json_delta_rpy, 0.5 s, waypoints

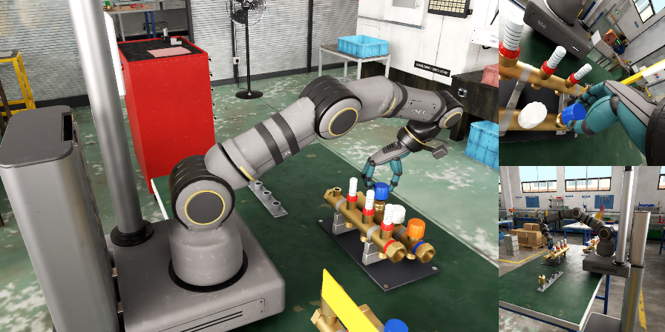R 499 62 129, 0 -1 -100, -85 53 0, 27, tips 12 17 104, 20 57 105, 6 57 105. Base. Camera -75 -594 620, 32 83 -46, 93 -37 -4

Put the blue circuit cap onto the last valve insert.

{"arm": {"position": {"x": 0.3, "y": -0.4, "z": -24.1}, "grip": 0.15, "thumb": {"thumb_x": 1.6, "thumb_y": 20.9, "thumb_z": -5.9}, "index": {"index_x": -1.7, "index_y": -9.9, "index_z": -2.9}, "middle": {"middle_x": -0.4, "middle_y": -10.2, "middle_z": -3.5}}, "base": {"forward": -0.1, "left": -0.1, "turn_left": 0.0}}
